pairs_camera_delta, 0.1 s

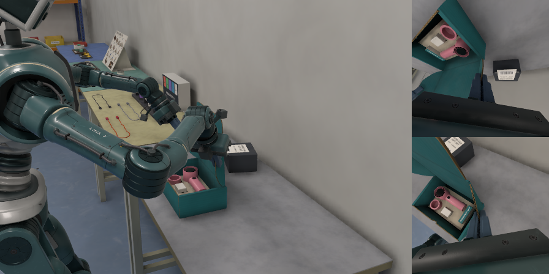R 33 76 1235, 25 61 76, 91 12 -39, 2. L -81 -13 1500, 61 79 9, 35 -37 86, 2. Base. Camera 706, -1 -93 -36

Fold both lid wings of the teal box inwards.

R: position x=-10 y=+0 z=+4 rotation rx=+0.5 ry=+8.9 rz=+3.2 grip=+15 | L: position x=-2 y=+4 z=-7 rotation rx=-0.3 ry=-8.7 rz=-3.9 grip=+2
